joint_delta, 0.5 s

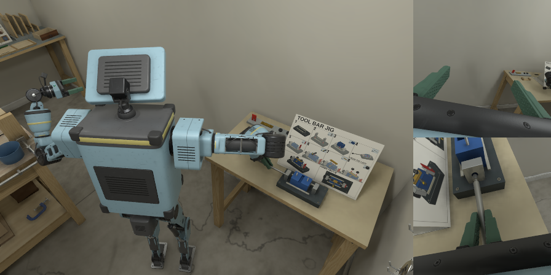R joints 83 91 -111 114 -127 98 154, 190 -618 54, -37 -60 -71, -85 52 0, 11. L joints 13 50 47 114 -66 78 -29, 363 434 424, 68 -72 -9, -73 -69 -1, 110. Torso joints 517. Base. Camera -735 -438 1125, 72 12 -69, 12 -99 -5

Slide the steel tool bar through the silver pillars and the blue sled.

R497511502496495491488489 L500500500499500500499500 B500500500
